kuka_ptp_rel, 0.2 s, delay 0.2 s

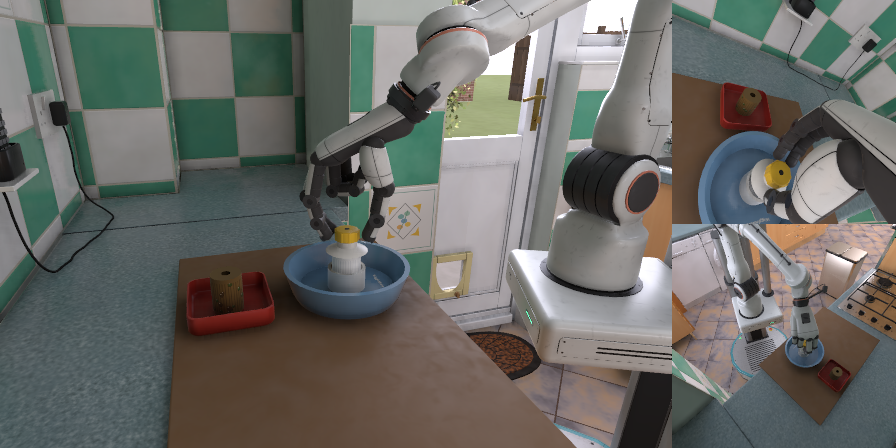R joints -30 -12 127 -47 48 49, 497 180 124, -1 0 -100, 99 -15 -1, 44, tips 21 34 177, 34 99 178, 8 99 178, -14 57 94, -30 56 84. Torso joints 489. Base. Camera 417 819 375, 14 -92 -36, -99 -15 0

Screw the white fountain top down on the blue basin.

PTP_REL {A1 3.82, A2 -0.46, A3 0.48, A4 15.23, A5 -4.26, A6 -20.98}
GRIP(33.8)
SET_thumb({thumb_x 0.1, thumb_y -6.6, thumb_z 0.0})
SET_index({index_x 0.1, index_y 4.4, index_z 0.1})
SET_middle({middle_x 1.0, middle_y 3.8, middle_z 0.1})
SET_ring({ring_x -1.0, ring_y 0.0, ring_z -0.2})
